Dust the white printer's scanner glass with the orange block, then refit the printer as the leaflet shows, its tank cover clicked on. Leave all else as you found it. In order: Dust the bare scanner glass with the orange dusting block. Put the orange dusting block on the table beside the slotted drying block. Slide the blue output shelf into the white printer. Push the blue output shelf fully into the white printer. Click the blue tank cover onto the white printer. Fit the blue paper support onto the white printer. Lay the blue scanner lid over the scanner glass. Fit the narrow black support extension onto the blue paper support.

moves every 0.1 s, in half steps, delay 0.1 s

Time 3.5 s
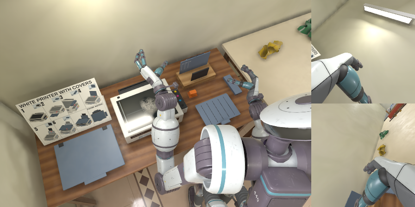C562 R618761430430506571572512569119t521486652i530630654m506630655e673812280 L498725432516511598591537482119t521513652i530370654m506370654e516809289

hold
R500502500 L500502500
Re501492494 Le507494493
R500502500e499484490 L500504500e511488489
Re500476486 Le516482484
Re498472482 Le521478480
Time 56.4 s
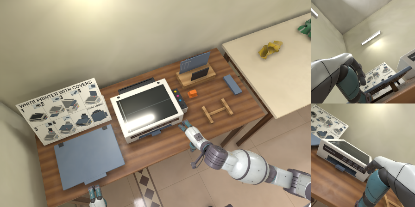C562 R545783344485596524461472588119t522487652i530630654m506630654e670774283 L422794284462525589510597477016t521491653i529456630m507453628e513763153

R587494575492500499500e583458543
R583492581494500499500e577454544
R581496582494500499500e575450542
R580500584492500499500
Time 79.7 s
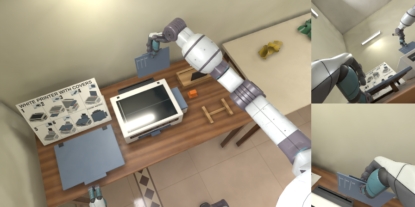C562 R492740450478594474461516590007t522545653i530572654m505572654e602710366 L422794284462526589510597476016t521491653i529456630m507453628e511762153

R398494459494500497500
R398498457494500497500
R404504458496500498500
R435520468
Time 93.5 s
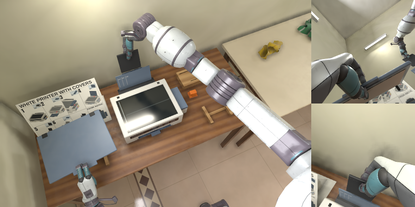C562 R464731442482592466461525589000t522548653i530566655m506566655e571685361 L415761304461515591506599486006t515480656i530454630m507452629e503765163

hold
hold
R502500498504500500500
R502502496506500501500
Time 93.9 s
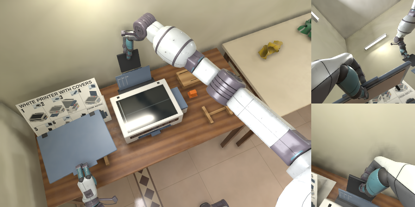C562 R463731442481592467461524589000t522548653i530566655m506566655e571685361 L414761304461515591506599486006t515480656i530454630m507453629e503765163

R502502496508500501500
R502500496508500501500
R501502494508500501500
R501504494508500501500
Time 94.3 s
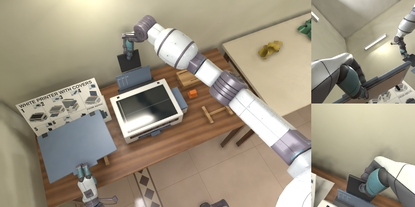C562 R464732442481594472461519590000t522548653i530566655m506566655e575689363 L415761304461515591506599486006t515480656i530454630m507452629e503765163

R502510496
R504514497
R502516496
R502516496
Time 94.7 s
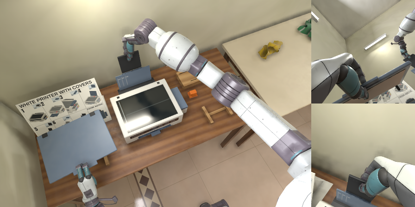C562 R464733441481595475461516591000t522548653i530566655m506566655e578693363 L415761304461515591506599486006t515480656i530454630m507452629e503765163

R500510496
hold
hold
hold
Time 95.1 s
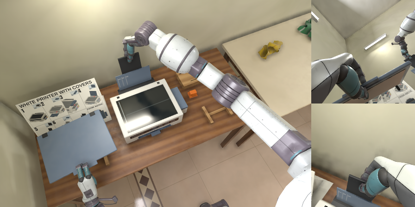C562 R464736440481595475461516591000t522548653i530566655m506566655e579695363 L415761304461515591506599486006t515480656i530454630m507453629e503765163

R502516498498498500500
R504532497
R505542495496500498500
R503538494
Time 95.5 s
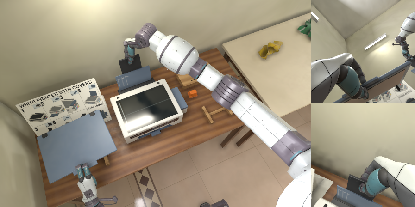C562 R465740440481595474460517590000t522548653i530566655m506566655e578696362 L415761304461515591506599486006t515480656i530454630m507452629e503765163

R503530494498500500500
R503528492498498500500
R502516496
R500504498
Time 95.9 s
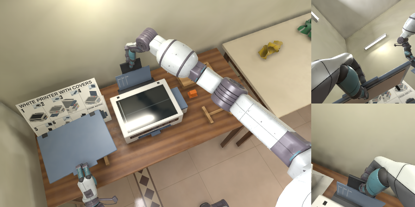C562 R465747438482594472460519590000t522548653i530566655m506566655e578699361 L415761304461515591506599486006t515480656i530454630m507452629e503765163

hold
hold
hold
Le485490490
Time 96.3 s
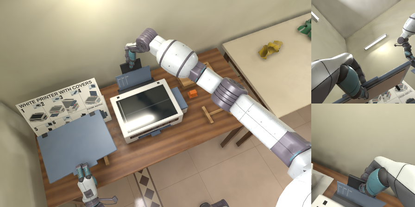C562 R465747438482594472460519590000t522548653i530566655m506566655e578699361 L415761304461515591506599486006t515480656i530454630m507452629e503765163

Le468478480
Le459472477
Le457470477
Rt502513495 Le454468478
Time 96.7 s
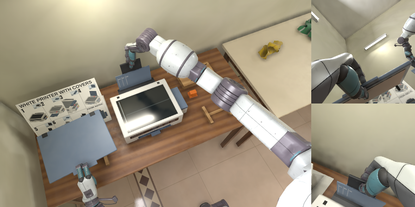C562 R465747438482594472460519590000t522548653i530566655m506566655e578699361 L415761304461515591506599486006t515480656i530454630m507453629e497761160

Le452466480
Le452466482
L502500500e450464484
Le447460485
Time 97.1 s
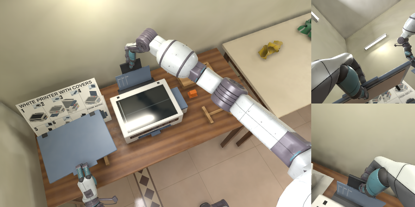C562 R465747438482594472460519590000t522548653i530566655m506566654e578699361 L415761304461515591506599486006t515480656i530454630m507453629e488754155

Le445458487
Le445456491
Le444456493
Rt501507498i499496499m500497499 L511494507502502502500e458466499
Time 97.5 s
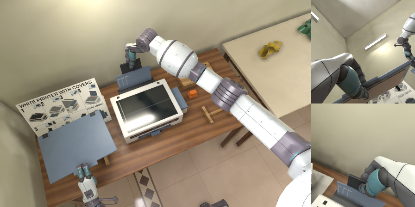C562 R465747438482594472460519590000t522548653i530566655m506566654e578699361 L415762304461515591506599486006t515480656i530454630m507452629e477745152

Rt500501500i500499500m500499500 L534498518e488492503
Rt500499500i500501500m500501500 L559492531502502500500e513516506
L578494540500504500500e529530510
Rt500499500i500501500m500501500 L587492547500506500500e535534512
